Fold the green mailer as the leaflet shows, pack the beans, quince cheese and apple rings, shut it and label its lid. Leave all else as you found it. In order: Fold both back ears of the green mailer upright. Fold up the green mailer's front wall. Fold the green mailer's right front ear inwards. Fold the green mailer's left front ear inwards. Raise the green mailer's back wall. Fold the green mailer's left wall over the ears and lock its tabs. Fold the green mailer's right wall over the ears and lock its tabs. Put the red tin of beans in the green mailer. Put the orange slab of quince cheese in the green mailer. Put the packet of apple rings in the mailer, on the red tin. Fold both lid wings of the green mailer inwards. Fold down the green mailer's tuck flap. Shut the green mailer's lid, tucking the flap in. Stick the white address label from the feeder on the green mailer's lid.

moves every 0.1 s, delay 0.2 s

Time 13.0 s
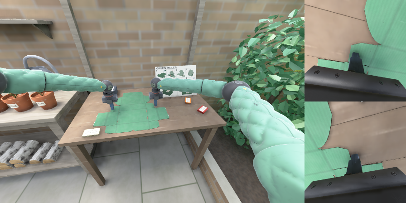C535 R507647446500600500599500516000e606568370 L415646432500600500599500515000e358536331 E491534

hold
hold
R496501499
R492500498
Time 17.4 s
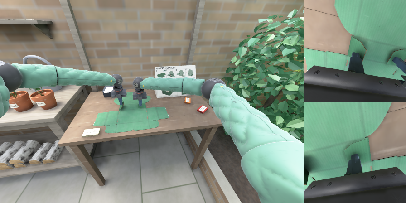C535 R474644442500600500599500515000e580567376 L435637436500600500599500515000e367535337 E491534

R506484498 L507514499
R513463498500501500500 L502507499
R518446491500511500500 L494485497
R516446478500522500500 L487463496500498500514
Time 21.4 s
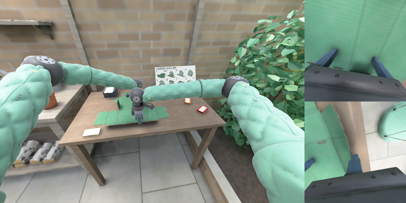C535 R478634383500600499515499401000e602563373 L470646439500600500485500599104e395536353 E491534

R494499539516500507500e504499499 Le503514503
R495505535517500507500
R495509531517499507500 L499517497
R496512526516499507500
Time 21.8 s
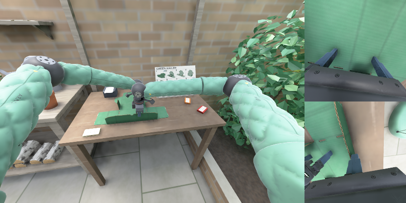C535 R476630397492599513514514402000e603561372 L470646439500600500485500599104e396536353 E491534

R497513520511498507500
R497512515505498506500
R498509509
R499505504
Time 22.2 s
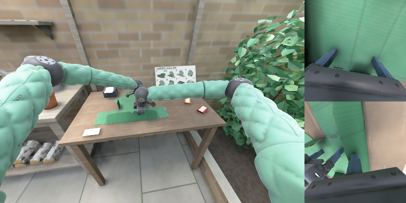C535 R475635407483594530514533406000e607564371 L470646439500600500485500599104e396536353 E491534

R500498498
R501490488
R503484479
R504482471499500500500e506491498
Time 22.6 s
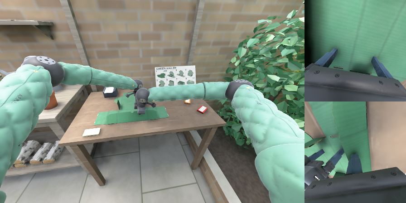C535 R474636408480593531514534407000e608566370 L470646439500600500485500599104e396536353 E491534

R509487466e511493496
R519495460499500500500e521499491
R532504464e532505485
R543508476e542505479
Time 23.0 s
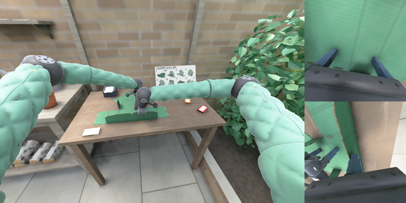C535 R478629396480593531514534407000e611561369 L470645439500600500485500599104e395534353 E491534

R546514489e542507477
R545512498e540506476
R538510502e535505478
R531507503e526503482
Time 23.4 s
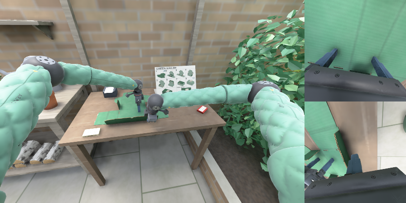C535 R495635388480593530514533407000e627564361 L470646439500600500485500599104e395536353 E491534

R519503502
R509501501
hold
hold
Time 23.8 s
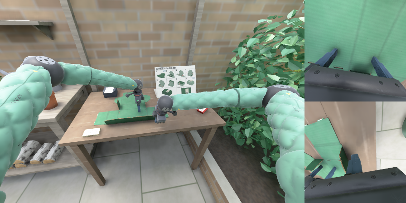C535 R506638389480593530514533407000e639565353 L470646439500600500485500599104e395536353 E491534

hold
R495509508
R492518517
R495517524
R501507526500500500516
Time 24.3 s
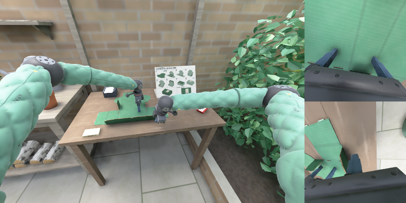C535 R506639390480593530514533407000e638566353 L470646439500600500485500599104e395536353 E491534

R502499522500499502500
R499495514499499504538
R494492510498498505500e499498501
R489492507495498506520
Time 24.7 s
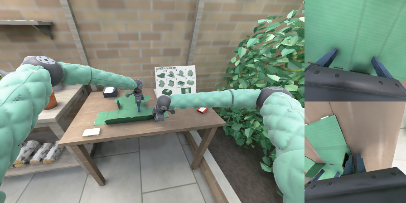C535 R505644399480593529514532406010e636568354 L470646439500600500485500599104e395536353 E491534

R483492504493498506500
R478493501491498505500
R473495501492499503500
R470498501494500501485
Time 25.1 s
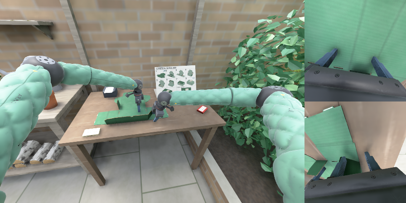C535 R501641403471593522514527405056e635567355 L470646439500600500485500599104e395536353 E491534

R470499499496500500500
R470498496498500500471e471502516
R474495490499500500500e479499512
R480492486
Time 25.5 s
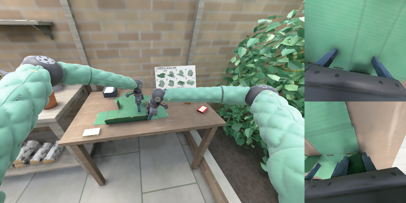C535 R490640404469594513514518403042e626569361 L470646439500600500485500599104e395536353 E491534

R489494489
hold
hold
R499499499500500500490
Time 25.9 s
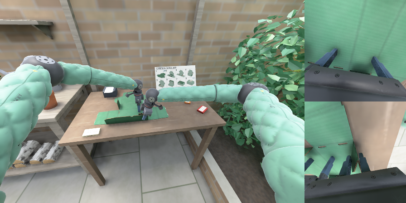C535 R482638399469594512514517403024e621567364 L470646439500600500485500599104e395535353 E491534

R499499499500500500490
R499499499500499500490
R500499500500499500493
R500499500500500500493
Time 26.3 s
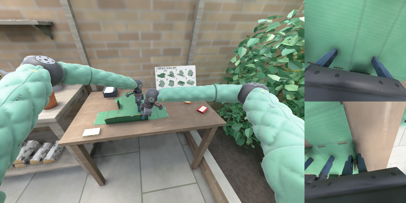C535 R482638399469594512514518403014e620567364 L470646439500600500485500599104e395536353 E491534

hold
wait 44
R500500499500499500526
hold
hold
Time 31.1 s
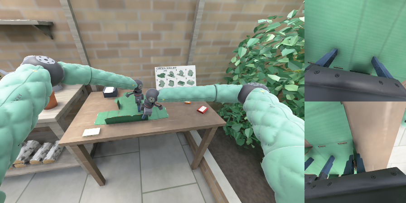C535 R482638399468594513514518403008e621567364 L470646439500600500485500599104e395536353 E491534

hold
R499496499
R500482498
R501466497
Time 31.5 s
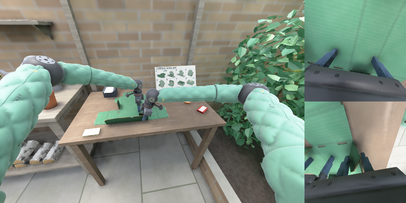C535 R482638399468594512514518403034e621568364 L470646439500600500485500599104e395536353 E491534

R501458499
R500462501e498482502 Le505515504
R499476502
R499491501
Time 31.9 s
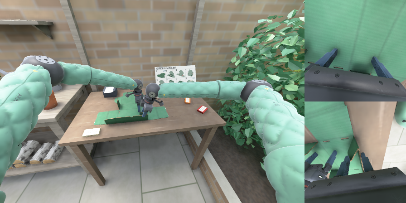C535 R483627399468594512515518403034e622563364 L470646439500600500485500599104e395535352 E491534

hold
hold
R499499499
hold
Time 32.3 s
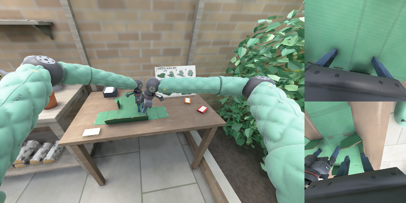C535 R483621400468594512515518403034e622559364 L470646439500600500485500599104e395535353 E491534

hold
R498499499
hold
hold
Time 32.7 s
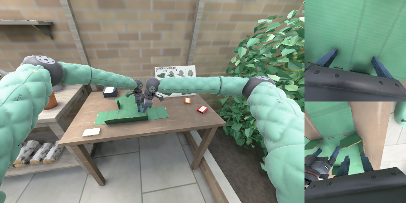C535 R482621399468594512515518403034e622559364 L470646439500600500485500599104e395535353 E491534

hold
R506497505498500503512 L491498497501500498495
R511495512496499506524 L483479497501500496486
R508496521495499507500 L474457497502500494500
R498497526495499507521 L472444492502500494483
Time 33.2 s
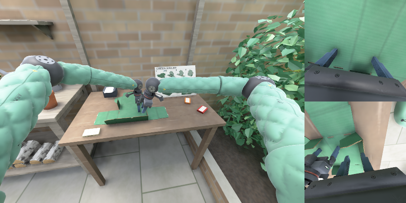C535 R483620400467594511515517402034e623559363 L469646438501600500486500599105e394535352 E491534

R491501529494500505500 L463449482503500494500e458480475
R487503531495500504509 L458464472503500494483
R486505533495500504500 L454475465504500494500
R486507533495500504509 L453482461504500495484
